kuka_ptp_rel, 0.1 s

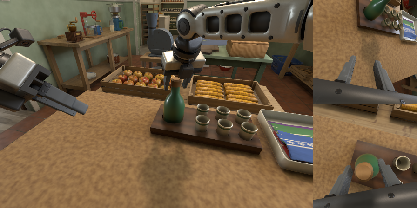R joints 118 -6 -119 54 121 -62 26, 584 80 943, 36 19 -91, 46 -89 0, 55. L joints 84 99 -55 135 120 -68 31, 329 250 987, 43 -52 -74, -27 -85 45, 38. Torso joints 270. Base. Head 15 33. Camera 126 23 1164, 81 22 -54, 26 -97 0

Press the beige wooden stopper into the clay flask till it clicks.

R: PTP_REL {A1 0.76, A2 0.45, A3 0.46, A4 0.58, A5 0.07, A6 -0.57, A7 0.17}
